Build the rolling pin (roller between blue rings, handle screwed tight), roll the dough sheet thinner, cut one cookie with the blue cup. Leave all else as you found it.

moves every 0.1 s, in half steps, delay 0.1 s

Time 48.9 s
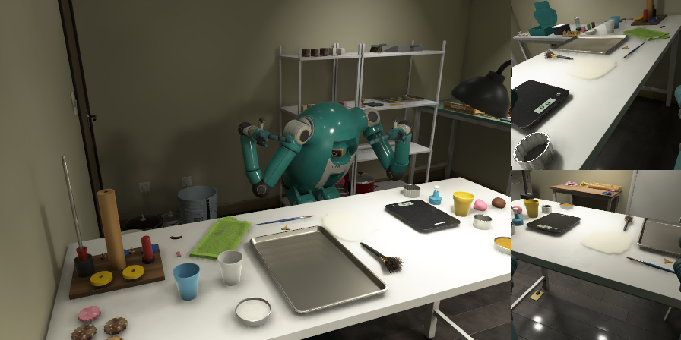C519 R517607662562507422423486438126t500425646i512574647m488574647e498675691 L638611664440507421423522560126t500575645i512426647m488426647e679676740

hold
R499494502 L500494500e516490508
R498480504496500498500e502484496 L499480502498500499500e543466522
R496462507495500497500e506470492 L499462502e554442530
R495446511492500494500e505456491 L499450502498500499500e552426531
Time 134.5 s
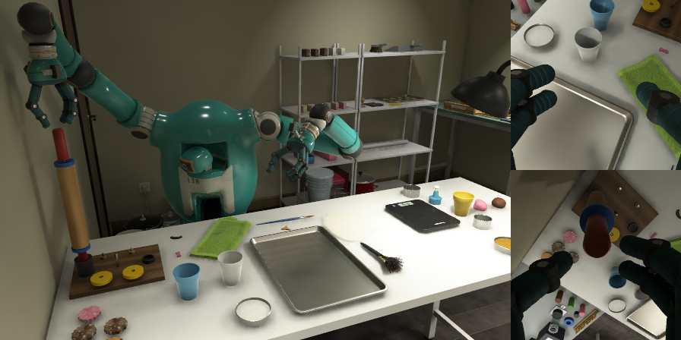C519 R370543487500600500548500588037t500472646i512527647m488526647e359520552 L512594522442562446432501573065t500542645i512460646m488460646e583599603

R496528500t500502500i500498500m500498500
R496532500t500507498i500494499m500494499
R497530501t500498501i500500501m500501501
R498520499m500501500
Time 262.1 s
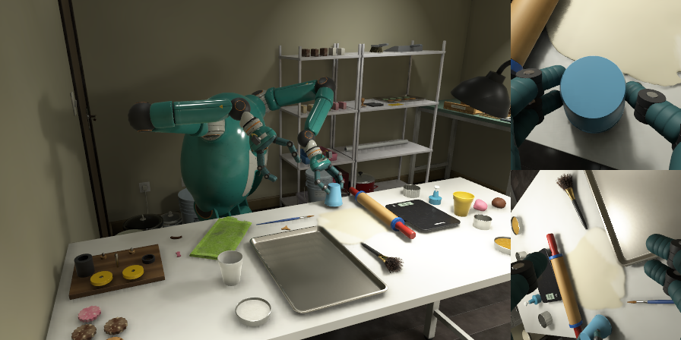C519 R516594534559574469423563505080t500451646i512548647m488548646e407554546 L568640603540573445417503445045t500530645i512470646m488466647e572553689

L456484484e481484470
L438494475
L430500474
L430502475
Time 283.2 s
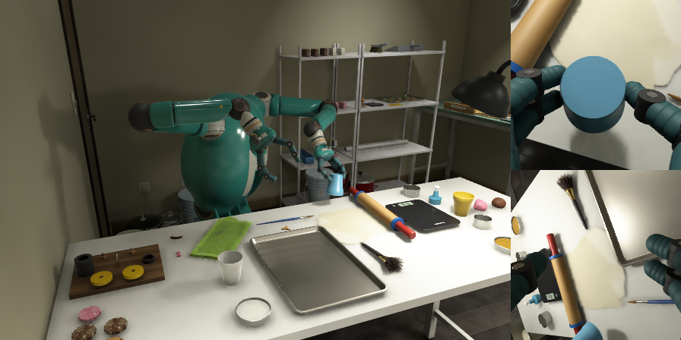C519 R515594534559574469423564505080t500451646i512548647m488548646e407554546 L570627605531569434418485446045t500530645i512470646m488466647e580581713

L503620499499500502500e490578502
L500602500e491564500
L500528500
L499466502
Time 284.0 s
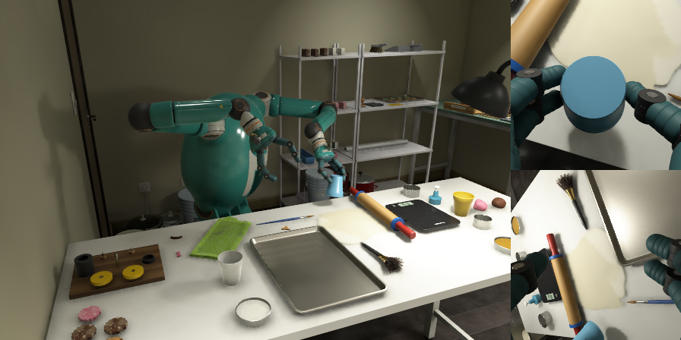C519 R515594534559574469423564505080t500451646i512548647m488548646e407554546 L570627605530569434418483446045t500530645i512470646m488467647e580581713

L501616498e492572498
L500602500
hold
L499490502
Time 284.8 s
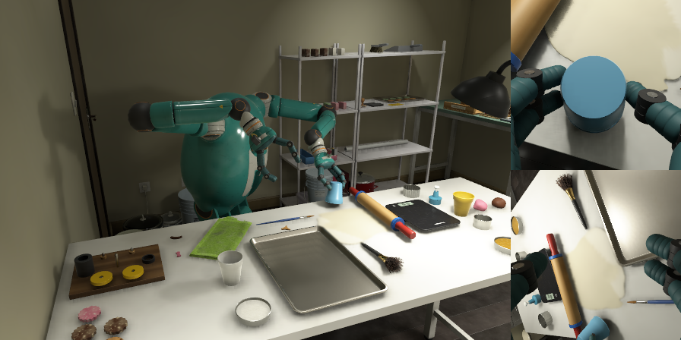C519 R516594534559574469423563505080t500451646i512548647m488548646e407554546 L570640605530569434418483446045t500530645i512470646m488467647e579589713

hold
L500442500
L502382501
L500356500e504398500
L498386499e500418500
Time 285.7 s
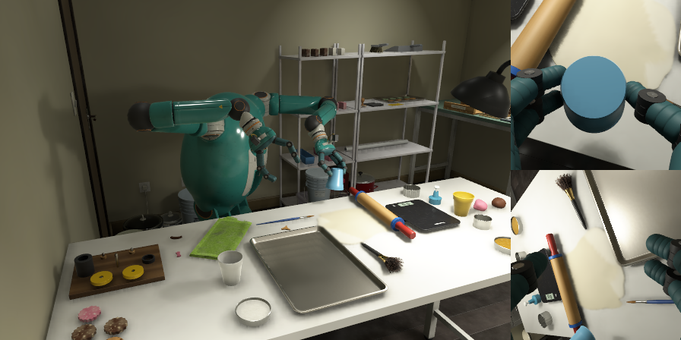C519 R516595534559575469423563505080t500451646i512548647m488548646e407555546 L571628605529569434418483445045t500530645i512470646m488467647e581581713

L496464500e499474502
L496638500e495592497
L502538501e501526498
L502368501e503410504
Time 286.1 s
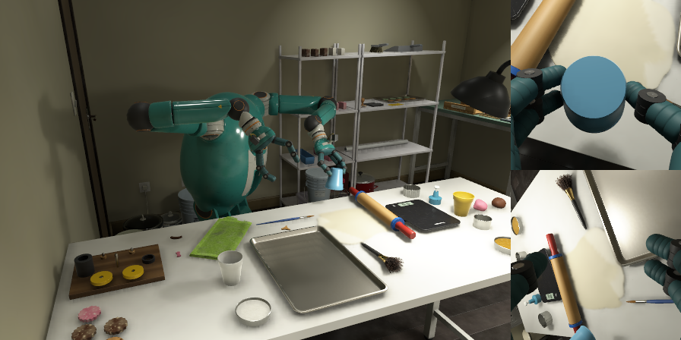C519 R516595534559575469423563505080t500451646i512548647m488548646e407555546 L571628605529569434418483445045t500530645i512470646m488467647e580581713

L497466501e500474500
L495656502e495604497
L499660502e495610497
L502556501e496538500
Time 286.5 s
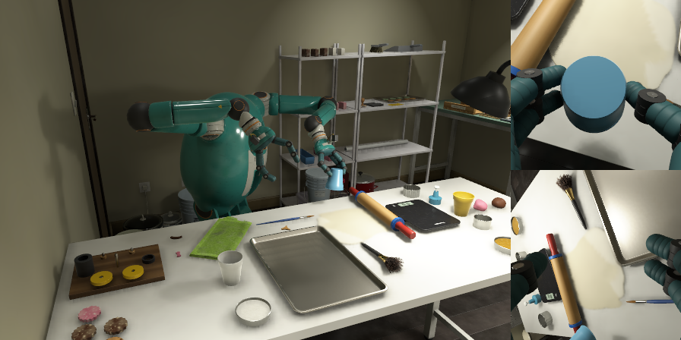C519 R515595534559575469423563505080t500451646i512548647m488548646e407555546 L570638606529570435418483445045t500530645i512470646m488467647e580588713

hold
hold
hold
hold
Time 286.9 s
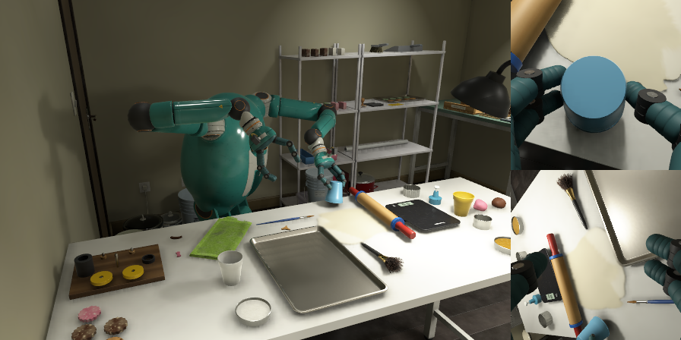C519 R515594534559574469423564505080t500451646i512548647m488548646e407554546 L570639605530569434418483446045t500530645i512470646m488467647e579589713

hold
hold
L497502496505500496500
L495504493509500491500
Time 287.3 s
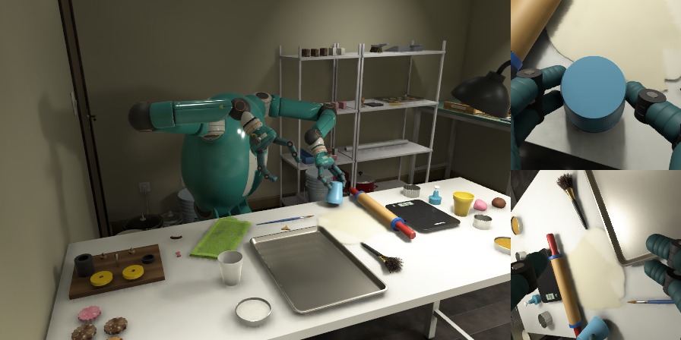C519 R515594534559574469423563505080t500451646i512548647m488548646e407554546 L570640605530569434418484446045t500530645i512470646m488467647e579588712

L491506491514500487500
L491508491516500486500
L492508489515500488500
L495508493512500490500
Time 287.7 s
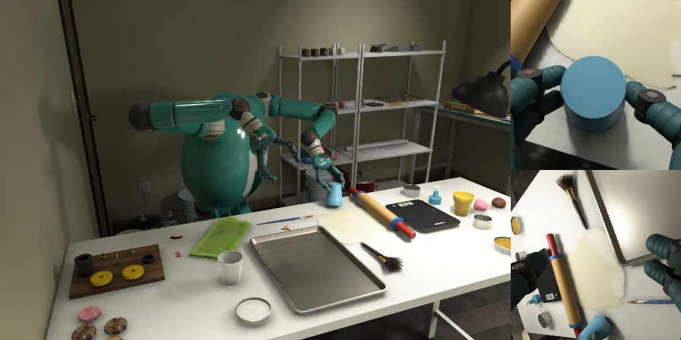C519 R515594534559574469423563505080t500451646i512548647m488548646e407554546 L569641604537572441417498445045t500530645i512470646m488467647e579586703

L496506495507500495500
L498508499
L500510500
L500510500
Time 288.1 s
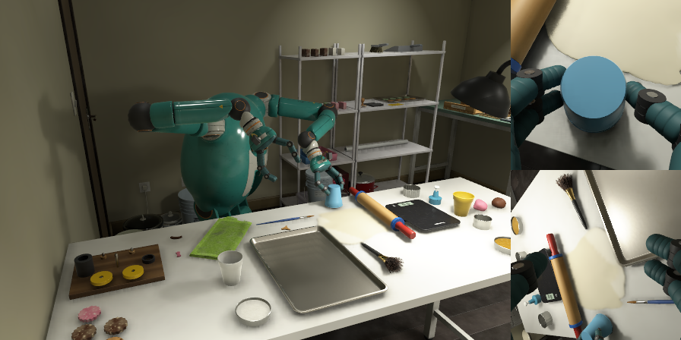C519 R515594534559574469423563505080t500451646i512548647m488548646e407554546 L568643603539574445417503445045t500530645i512470646m488467647e578587701

hold
hold
hold
L498500499501500498500
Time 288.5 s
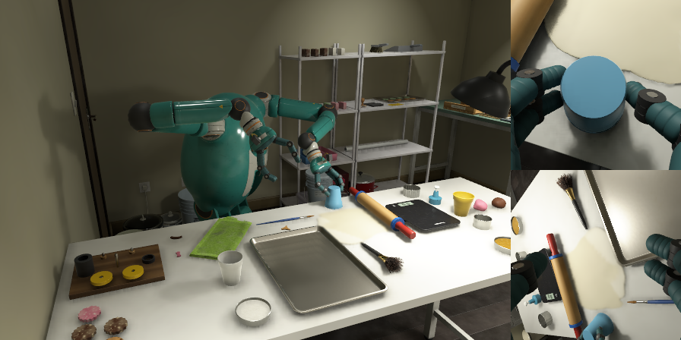C519 R515594534559574469423563505080t500451646i512548647m488548646e407554546 L568644603539574445417503445045t500530645i512470646m488467647e578587701

L500492500
L500480500
L498470499
L492468498
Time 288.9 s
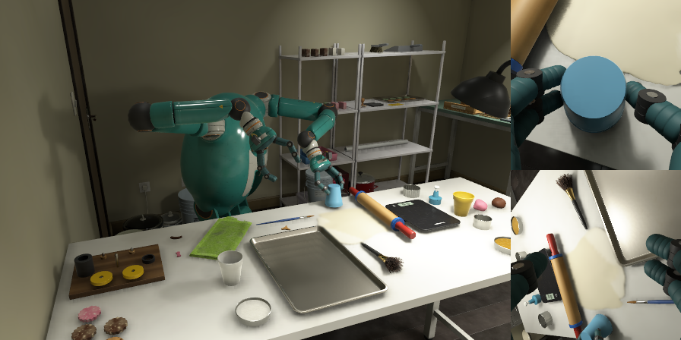C519 R516594534559574469423563505080t500451646i512548647m488548646e407554546 L568640603540574445417504445045t500530645i512470646m488467647e578585700

L471476490
L448488478
L433496473
L430498471
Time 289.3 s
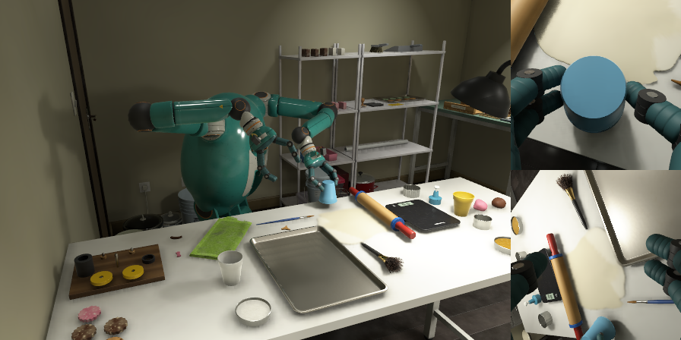C519 R515594534559574469423563505080t500451646i512548647m488548646e407554546 L556637598540573445417504445045t500530645i512470646m488467647e576584692

L429500473
L432502474
L444506478
L457510483e478504464
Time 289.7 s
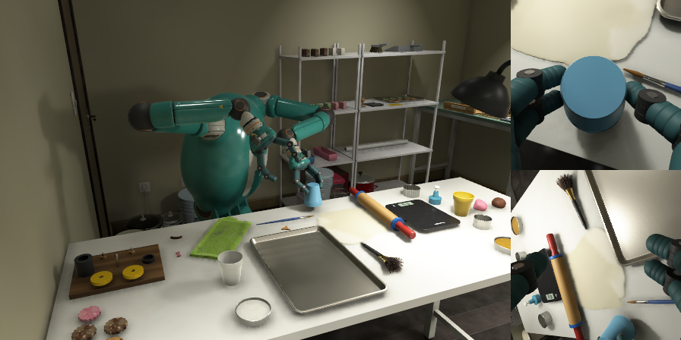C519 R515594534559574469423563505080t500451646i512548647m488548646e407554546 L544637593540574445417504445045t500530645i512470646m488467647e570586680

L476518490499500502500e486506479
L493522496
L500518500
L500506500
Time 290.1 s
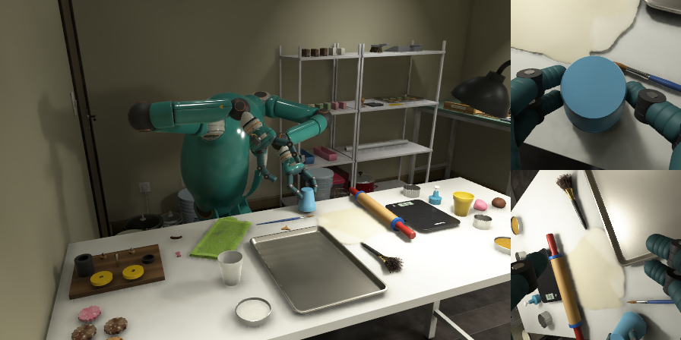C519 R516594534559574469423563505080t500451646i512548647m488548646e407554546 L541641592540574445417503445045t500530645i512470646m488467647e568588677

hold
hold
L500502500
L500508500
L500510500
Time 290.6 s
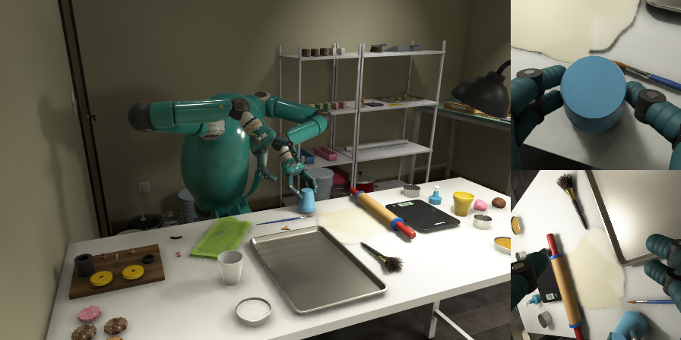C519 R515594534559574469423564505080t500451646i512548647m488548646e407554546 L541642592540574445417503445045t500530645i512470646m488467647e568589677

L500510500t500488497i500509498m500510498
Lt500496499i500503499m500504499
Lt500501500i500499500m500499500
Lt500502500i500498500m500498500
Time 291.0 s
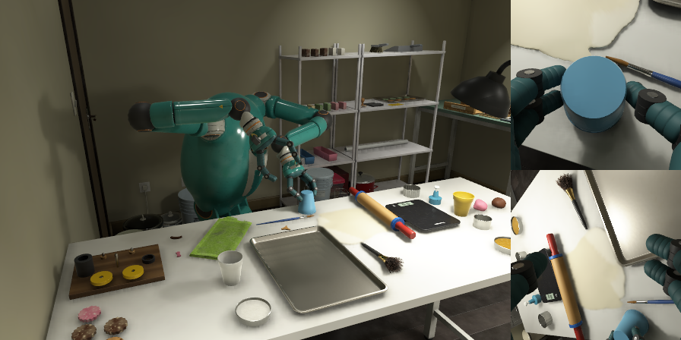C519 R515594534559574469423563505080t500451646i512548647m488548646e407554546 L541644592539574445417503445046t500531645i512469646m488466647e568590677

Lt500503500i500497500m500497500
Lt500504500i500496500m500496500
Lt500509500i500491500m500492500
Lm500495500
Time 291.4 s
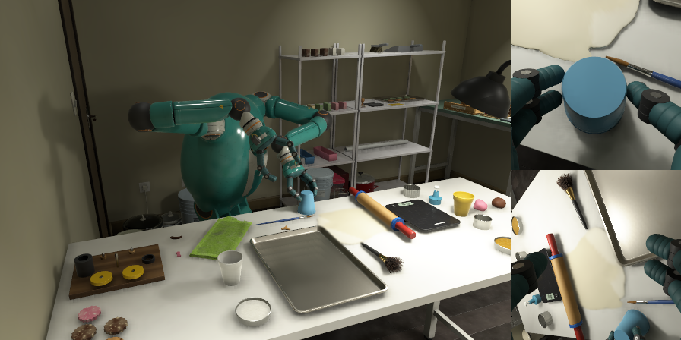C519 R515594534559574469423563505080t500451646i512548647m488548646e407554546 L541644592539574445417503445053t500535645i512466646m488463647e568590677

hold
hold
Li500499500
hold
hold
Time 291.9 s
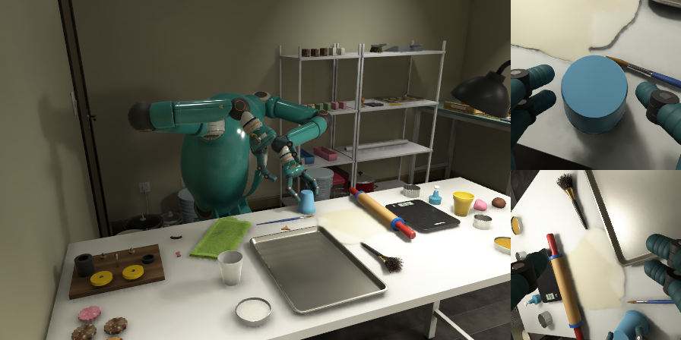C519 R515594534559574469423563505080t500451646i512548647m488548646e407554546 L541644592540574445417503445065t500542645i512459647m488459647e568589677

L498480504t500503500i500497500m500497500
L494458508
L491446513t500503500
L490442515
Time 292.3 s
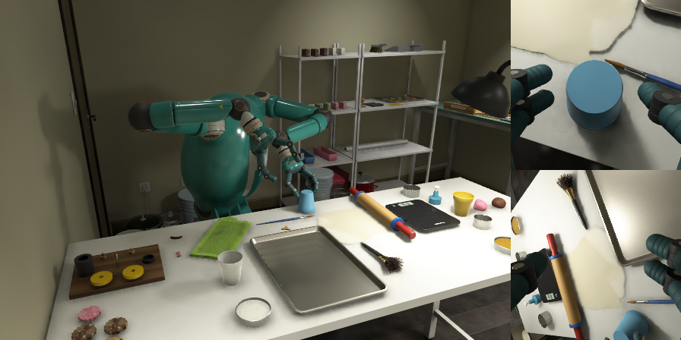C519 R515594534559574469423564505080t500451646i512548647m488548646e407554546 L540636594540574445417503445070t500544645i512457647m488457647e569585678

L486430520
L481422524
L480420526
L481422524
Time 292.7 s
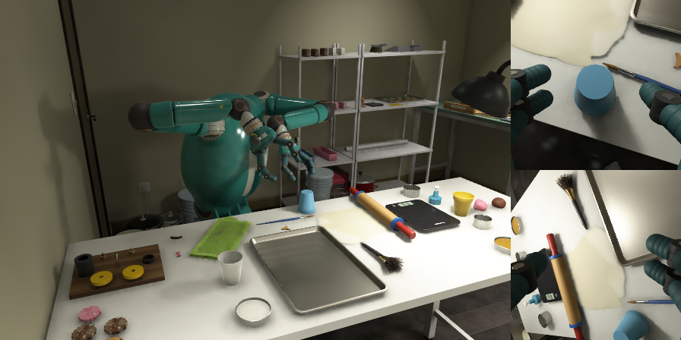C519 R515594534559574469423564505080t500451646i512548647m488548646e407554546 L536620599540573445417503445071t500545645i512457646m488456647e570576678

L485434521
L489450517
L494472508
hold
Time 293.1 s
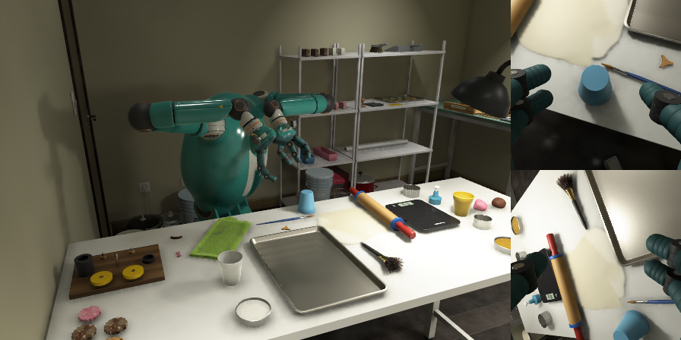C519 R515594534559574469423564505080t500451646i512548647m488548646e407554546 L533608602540574445417504445071t500545645i512456646m488456647e570569679

hold
hold
hold
hold
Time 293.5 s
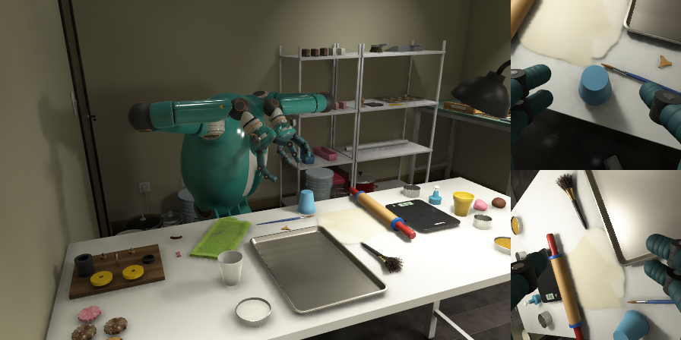C519 R515594534559574469423563505080t500451646i512548647m488548646e407554546 L533608602540574445417504445071t500545645i512456646m488456647e570569678

hold
hold
hold
hold
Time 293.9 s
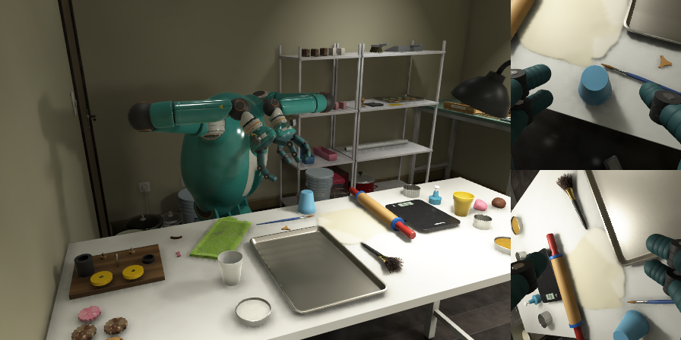C519 R515594534559574469423563505080t500451646i512548647m488548646e407554546 L533608602540574445417504445071t500545645i512456646m488456647e570569678

done
